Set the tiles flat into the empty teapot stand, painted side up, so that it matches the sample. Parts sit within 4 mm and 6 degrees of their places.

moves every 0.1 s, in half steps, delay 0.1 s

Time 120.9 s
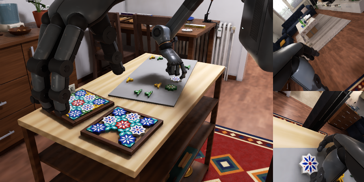C526 R546619531500600499548499412037t517510614i527583615m506544575r487540567e587508542 L482531324500600500565500576096t517513622i529394623m506393625r482393621e575483296

hold
hold
hold
R500516500t500505494i499495494
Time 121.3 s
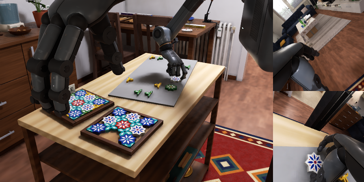C526 R547620532500600499548500412037t517510614i527583615m506544575r487540567e587509542 L482531323500600500565500576096t517513622i529394623m506393625r482393621e575483296

R500528498
R500522498t500505495i500495495
Rt500505499i500496499
Rt500505500i499495500
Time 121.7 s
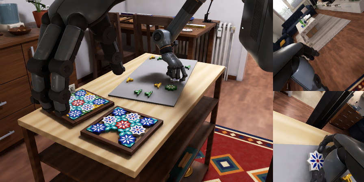C526 R547623532500600499548500412029t517515608i527578609m506544575r487540567e586511542 L482531324500600500565500576096t517513622i529394623m506393625r482393621e575483296

Rt500505500i499495500
Rt500500499i500499499
Rt501503499i500497499m500500499r500500499
R500492500t501505499i500495498m500500497r500500497
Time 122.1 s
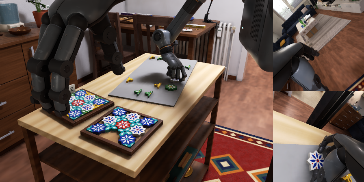C526 R547623532500600500548500412026t517517608i527575609m506544575r487540567e586511542 L482531323500600500565500576096t517513622i529394623m506393625r482393621e575483296

R497480496t501506499i500494498
R490470483t501507498i500493498m500500497r500500497
R482468468m500500497r500500497
R469470448m500500497r500500497e494480497
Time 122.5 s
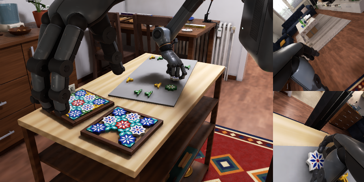C526 R545618529499600500548500412026t517517608i527575609m506544571r487540563e587508542 L482531324500600500565500576096t517513622i529394623m506393625r482393621e575483296

R456474429498502498500m500500497r500500497e483484496
R444484411e467496494
R436494402500502500500m500500497r500501497
R435500396500502500500
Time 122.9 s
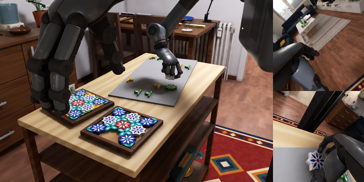C526 R537613516500600499547499412026t517517608i527575609m506544568r487540560e583507541 L482531324500600500565500576096t517513622i529394623m506393625r482393621e575483296

R433502396500504500500m500500497r500501498
R433502394
R435502394
R435502394498502502500m500501499r500501499e429512467
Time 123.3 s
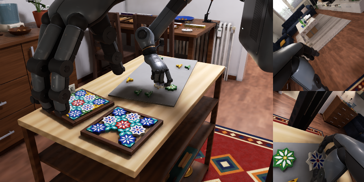C526 R521613490500600499546499411026t517517608i527575609m506544565r487541557e565512536 L482531324500600500565500576096t517513622i529394623m506393625r482393621e575483296

R435502396498504502500
R433502396
R433502396500502502500
R435502396
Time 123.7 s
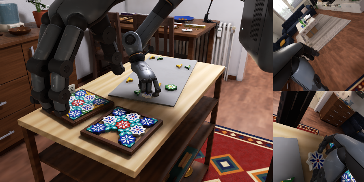C526 R509613470500600499544499410026t517517608i527575609m506545564r486542556e553516529 L482531323500600500565500576096t517513622i529394623m506393625r482393621e575483296

R435500394500504502500
R435502396
R433502396
R433502394498502502500
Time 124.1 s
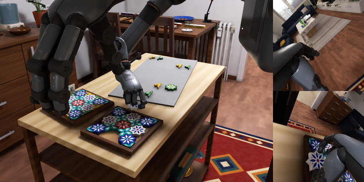C526 R493613445500600499542499409026t517517608i527575609m506545564r486542556e535523510 L482531323500600500565500576096t517513622i529394623m506393625r482393621e575483296

R435502396
R443504407500502502500
R451508420500502502500
R464514442
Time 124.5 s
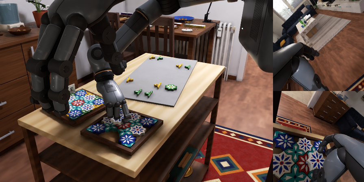C526 R480614423501600499541499409026t517517608i527575609m506545564r486542556e527529489 L482531323500600500565500576096t517513622i529394623m506393625r482393621e575483296

R475518461
R483518480498502502500
R491514491
R496508497
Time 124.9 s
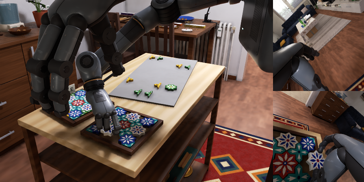C526 R476616416500600498540498409026t517517608i527575609m506545564r486542556e527533482 L482531323500600500565500576096t517513622i529394623m506393625r482393621e575483296

hold
hold
hold
R502508500
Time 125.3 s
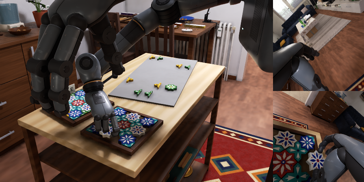C526 R475617415500600498540498408026t517517608i527575609m506545564r486542556e527534481 L482531323500600500565500576096t517513622i529394623m506393625r482393621e575483296

R502514498500498498500
R502516498
R502514500
R503508508
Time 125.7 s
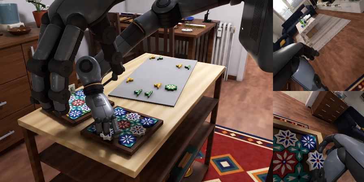C526 R476619415501600498541498409026t517517608i527575609m506545564r486542556e527536479 L482531323500600500565500576096t517513622i529394623m506393625r482393621e575483296

R508504513
R510502517
R510502515
R505502509
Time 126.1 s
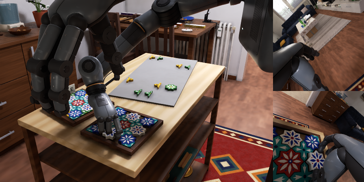C526 R477620418501600498541498409026t517517608i527575609m506545564r486542556e527535482 L482531324500600500565500576096t517513622i529394623m506393625r482393621e575483296

R503504504
R500506502
R500508500
R500506500
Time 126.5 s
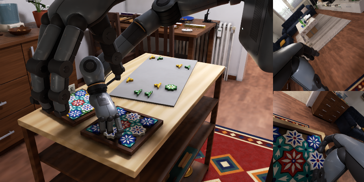C526 R478621418501600498541498409026t517517608i527575609m506545564r486542556e528535484 L482531323500600500565500576096t517513622i529394623m506393625r482393621e575483296

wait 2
Rt501503500i500496499
R500498500t501500500i500499500
R500488502t500499500i500501500
R503478506t500498500i500502500
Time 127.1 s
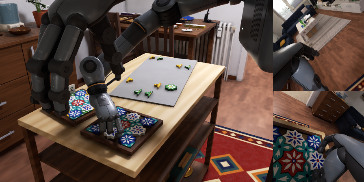C526 R478620418501600498541498409026t517517608i527575609m506545564r486542556e528534484 L482531323500600500565500576096t517513622i529394623m506393625r482393621e575483296

R509472519500496500500i500503500e496460529
R517470534502492500500t500498500m500499505r500499504e502456542
R530480558502490500500m500500506r500498506e510462561
R541490579500486500500m500500506r500498507e518468572
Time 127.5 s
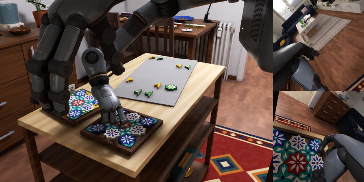C526 R481614424500600499544499410029t517515608i527578609m506544567r487542559e527529490 L482531323500600500565500576096t517513622i529394623m506393625r482393621e575483296

R550498600500482498500m500500506r500499506e529470579
R558502613500480498500e535468580
R560504619500478498500m500499503r500500502e543470579
R560502619500478498500m500500502r500500501
